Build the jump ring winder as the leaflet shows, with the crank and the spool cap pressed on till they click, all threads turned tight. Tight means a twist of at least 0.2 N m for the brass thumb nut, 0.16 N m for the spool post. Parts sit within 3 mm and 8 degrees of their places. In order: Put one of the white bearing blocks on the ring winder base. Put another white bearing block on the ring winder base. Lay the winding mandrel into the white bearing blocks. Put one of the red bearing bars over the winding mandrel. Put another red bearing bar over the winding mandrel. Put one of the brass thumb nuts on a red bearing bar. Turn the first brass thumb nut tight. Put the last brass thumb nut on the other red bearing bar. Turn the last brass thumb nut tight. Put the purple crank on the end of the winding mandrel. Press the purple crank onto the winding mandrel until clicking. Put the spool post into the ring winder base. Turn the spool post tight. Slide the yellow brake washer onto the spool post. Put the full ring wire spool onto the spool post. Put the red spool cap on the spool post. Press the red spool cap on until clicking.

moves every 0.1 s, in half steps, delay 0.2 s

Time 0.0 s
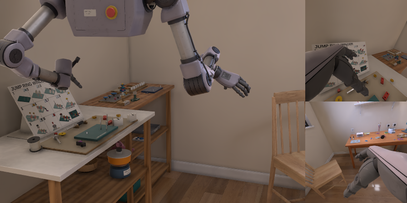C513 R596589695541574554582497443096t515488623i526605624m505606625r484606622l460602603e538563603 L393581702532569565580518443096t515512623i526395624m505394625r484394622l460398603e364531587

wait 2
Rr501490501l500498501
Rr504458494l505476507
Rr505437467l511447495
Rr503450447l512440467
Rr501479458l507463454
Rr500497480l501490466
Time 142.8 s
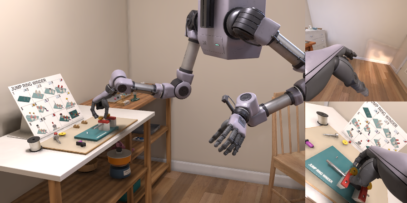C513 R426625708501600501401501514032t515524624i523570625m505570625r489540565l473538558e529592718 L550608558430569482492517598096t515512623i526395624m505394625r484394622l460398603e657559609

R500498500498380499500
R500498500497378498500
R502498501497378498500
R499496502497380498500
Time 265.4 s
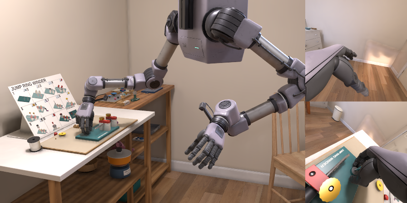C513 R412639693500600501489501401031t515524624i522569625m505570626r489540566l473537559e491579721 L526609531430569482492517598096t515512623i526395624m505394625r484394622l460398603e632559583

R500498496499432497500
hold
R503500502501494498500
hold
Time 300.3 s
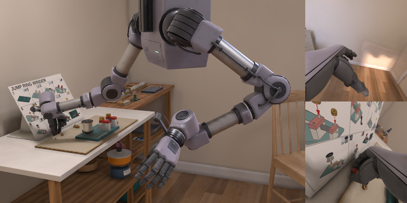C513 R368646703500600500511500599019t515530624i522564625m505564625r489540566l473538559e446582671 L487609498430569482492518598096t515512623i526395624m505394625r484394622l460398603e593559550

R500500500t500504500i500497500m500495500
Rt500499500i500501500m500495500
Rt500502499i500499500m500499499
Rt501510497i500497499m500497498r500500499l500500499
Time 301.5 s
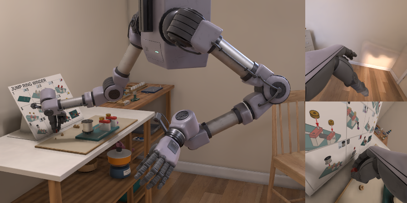C513 R368640703497600501508499600011t515535624i522561625m505560625r489540561l473538555e450583674 L487608498430569482492517598096t515512623i526395624m505394625r484394622l460398603e593559550

R603440475517470525500t502516495m500492497l500501498
R603444472508466505500i499492498r500501498l500501498
R601452474499464483500m500492496r500501499
R598462476490462468500
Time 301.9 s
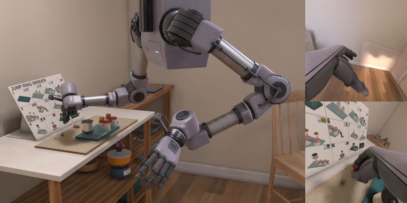C513 R385627700478597511492487599010t515536624i522562625m505560625r488541557l473539553e478589685 L487609498430569482492517598096t515512623i526395624m505394625r484394622l460398603e593559550

R588476480487466464500
R572492484489476472500
R548506488493488484500
R526508493t501512496i499493498m500493497r500501499l500501499
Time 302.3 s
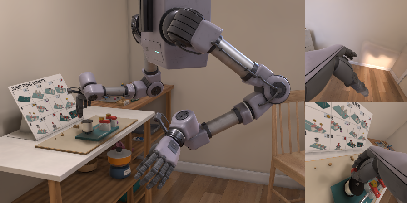C513 R405619695493600503466495594010t515536624i522561625m505559625r488542556l472540551e494583697 L487609499430569482492517598096t515512623i526395624m505394625r484394622l460398603e593559550

R508504498499498497500t501510497i500494498m500495498
R500500500
hold
Ri500495498
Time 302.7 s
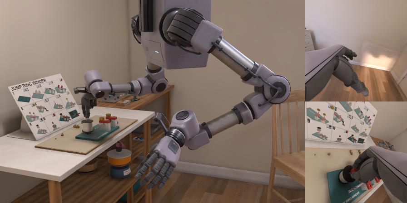C513 R412620693499600500460500592010t515535624i522561625m505559625r488543556l472541551e498581700 L487609498430569482492518598096t515512623i526395624m505394625r484394622l460398603e593559550

R502502497501500503500
R505504496501500506500
R505508496
R501510498
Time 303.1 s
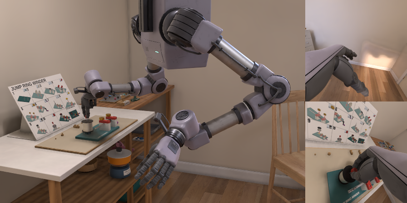C513 R412619693499600500460499592011t515535624i522561625m505560625r488543555l472541550e498581700 L487609499430569482492517598096t515512623i526395624m505394625r484394622l460398603e593559550

R497510501
R500508500
R500508500
R500508500
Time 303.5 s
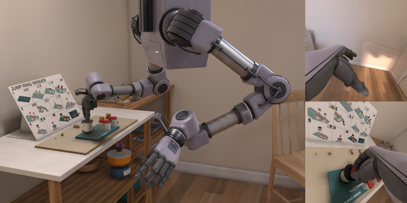C513 R412621692497600501460498592011t515535624i522561625m505559625r488543555l472541550e500582698 L487608498430569482492518598096t515512623i526395624m505394625r484394622l460398603e593559550

hold
R502502501
hold
hold
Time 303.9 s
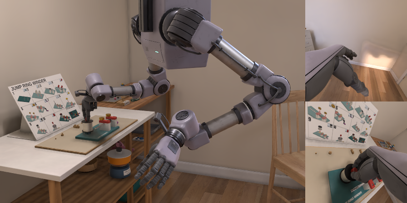C513 R412623692497600501460498592010t515535624i522561625m505559625r488543555l472541550e501582697 L487609498430569482492518598096t515512623i526395624m505394625r484394622l460398603e593559550

Rt500508497i500496499m500496498
Rt500502500i500499500m500499500
Rt500499500i500501500m500501500
hold
Ri500501500m500501500
Rt500499500i500501500m500501500
Rt500497500i500503500m500503500
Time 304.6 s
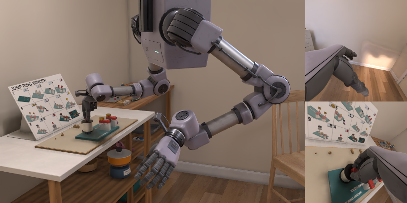C513 R412623692497600501460498592014t515533624i522563625m505561625r488543555l472541550e501582697 L487609498430569482492518598096t515512623i526395624m505394625r484394622l460398603e593559550

Rt500497500i500503500
Rt500497500m500503500r500499502l500499501
Rr500499505l501498505
Ri500499500r500499505l501498506
Rr500499505l501498506
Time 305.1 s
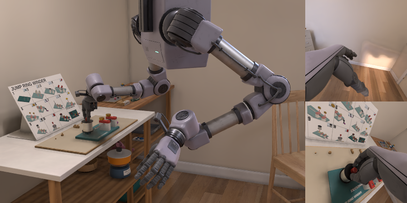C513 R412623692498600501460498592020t515530624i522566625m505564625r488543557l472540551e501582697 L487609498430569482492518598096t515512623i526395624m505394625r484394622l460398603e593559550

R500496500r500499505l500499504
R500488500r500499504
R501482503r500499503l500500502
R501478503r500499502l500500501
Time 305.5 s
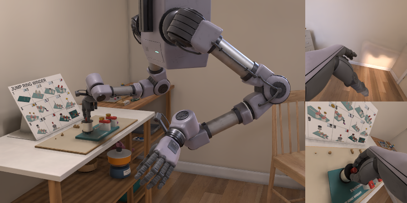C513 R412622692497600501460498592021t515529624i522565625m505565625r489541563l473538558e501582697 L487609498430569482492518598096t515512623i526395624m505394625r484394622l460398603e593559550

R502480504
R502488501
hold
hold
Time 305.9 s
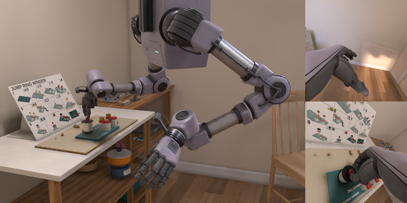C513 R413618693497600501460498592021t515529624i522565625m505565625r489540566l473538559e500580700 L487609498430569482492517598096t515512623i526395624m505394625r484394622l460398603e593559550

hold
R500500500t500502500i500499500m500498500
Rt500505500i500496500m500495500
hold
Rt500505500i500496500m500495500
Rt500504500i500496500m500495500
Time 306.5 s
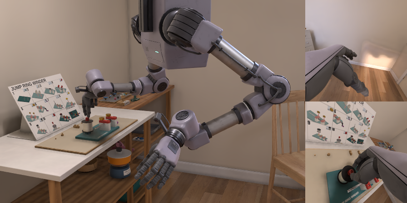C513 R413618693497600501460498592015t515532624i522563625m505561625r489540566l473538559e500580701 L487609498430569482492518598096t515512623i526395624m505394625r484394622l460398603e593559550

Rt500504500i500496500m500495500
Rt500504500i500496500m500495500
Rt500505500i500496500m500495500
Rt500505500i500496500m500496500
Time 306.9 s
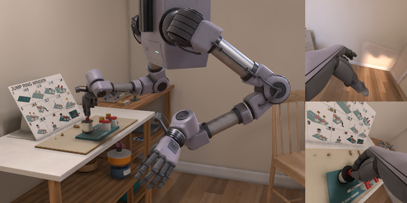C513 R413618693497600501460498592004t515537624i521558625m505555625r489540566l473538559e500580701 L487609498430569482492518598096t515512623i526395624m505394625r484394622l460398603e593559550

Ri500496500m500497500
Ri500497500m500499500
Rt501510496i500496498m500495497r500500499l500500499
Rt502522490i499490495m500489494r500500497l500500498
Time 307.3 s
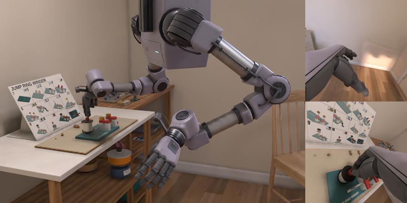C513 R413618693497600501460498592000t515542625i521554625m505551626r489540566l473538559e500580701 L487609498430569482492518598096t515512623i526395624m505394625r484394622l460398603e593559550

Rt503523490i499490495m500489494l500500497
Rt501513495i499494498m500494497r500500497
R500502500t500503499i500499500m500499500r500500497l500500498
R500506500t500501499i500499500m500501500r500500497l500500498
Rr500500497l500500498
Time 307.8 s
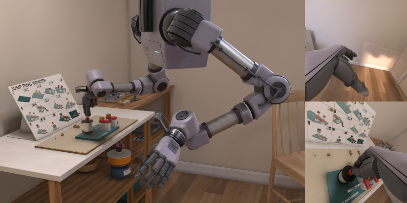C513 R413618693497600501460498592000t515545623i521554625m505549624r489540563l473538557e500580701 L487609498430569482492518598096t515512623i526395624m505394625r484394622l460398603e593559550

Rr500501498l500501498
Rm500499500r500501500l500501499
Rl500501500
hold
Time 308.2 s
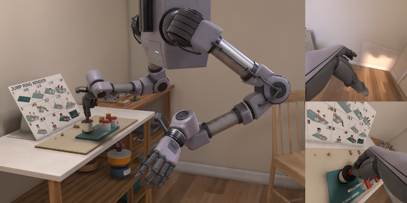C513 R413619693498600501460498592000t515543623i521554625m505550625r489541559l473538554e500580700 L487609498430569482492518598096t515512623i526395624m505394625r484394622l460398603e593559550

R500504500l500500501
R500510500
R500514500
R500514500t501506498i500497499m500497499r500500501
R502518501r500500502l500500501
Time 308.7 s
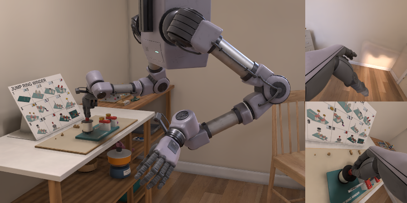C513 R413620693497600501460498592000t515543623i521554625m505550625r488541560l473539555e500580700 L487608498430569482492518598096t515512623i526395624m505394625r484394622l460398603e593559550

R502524501t501507498i500497499
R502526501l500500501
R502530501
R502500501
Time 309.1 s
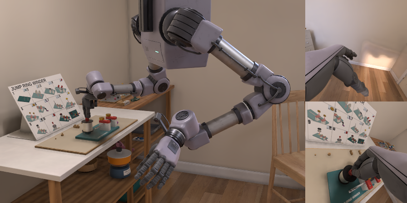C513 R412620693497600501460498592000t515542624i521553625m505549625r489541562l473539556e500581699 L487609499430569482492517598096t515512623i526395624m505394625r484394622l460398603e593559550

hold
Rr500500501
hold
hold
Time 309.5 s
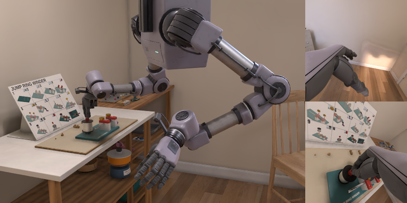C513 R412620693497600500460499592000t515543624i521554625m505549625r489541562l473539556e500580700 L487609498430569482492517598096t515512623i526395624m505394625r484394622l460398603e593559550

hold
R504480500t500503499i500500499m500501499l500499501
R512458496502500501500t500488501i501512501m500515501r500499501l500499502
R531442484505500510500t500472501i502525501m500529501r500499503l500499503
R555444469511500521500t500467501i502526501m500531501
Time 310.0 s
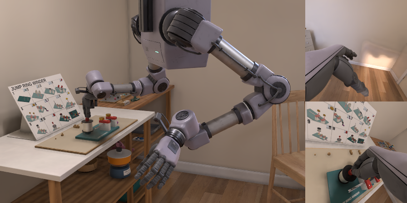C513 R413619693498600501460499592000t515544624i521554625m505550625r489541563l473538556e500580701 L487608498430569482492518598096t515512623i526395624m505394625r484394622l460398603e593559550

R576460458516500531500i502519499m500521499r500500502
R582476457520500536500m500509499l500500501
R573486463520500532500
R553490472516500524500
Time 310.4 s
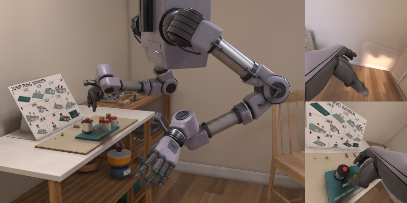C513 R422608688484598507461487591054t515513625i524581626m505582626r489540566l473537559e514582690 L487609499430569482492518598096t515512623i526395624m505394625r484394622l460398603e593559551

R528494485509500515500
hold
hold
hold
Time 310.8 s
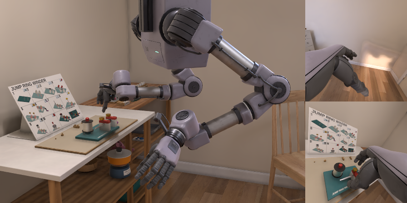C513 R433605682467593518465471589060t515509625i524585625m505584625r489540566l473537560e537578665 L487608498430569482492518598096t515512623i526395624m505394625r484394622l460398603e593559551

hold
hold
hold
hold
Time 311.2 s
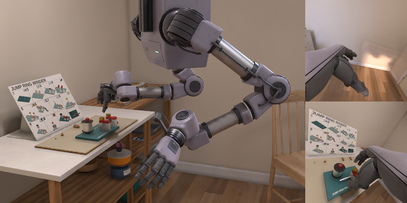C513 R433605682467593518465470589060t515509625i524585625m505584625r489540566l473537560e538578665 L487608498430569482492518598096t515512623i526395624m505394625r484394622l460398603e593559550

hold
hold
hold
hold
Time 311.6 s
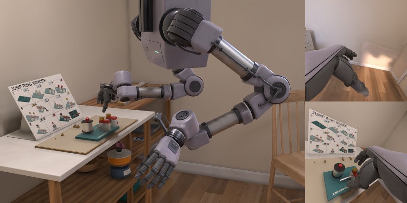C513 R433605682467593518465470589060t515509625i524585625m505584625r489540566l473537560e538578665 L487608498430569482492518598096t515512623i526395624m505394625r484394622l460398603e593559550

hold
hold
hold
hold
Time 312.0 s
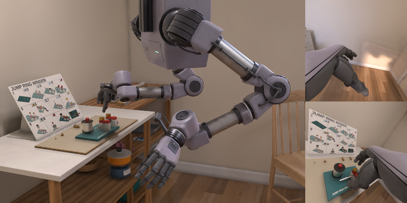C513 R433605682467593518465470589060t515509625i524585625m505584625r489540566l473537560e538578665 L487608498430569482492518598096t515512623i526395624m505394625r484394622l460398603e593559550

done
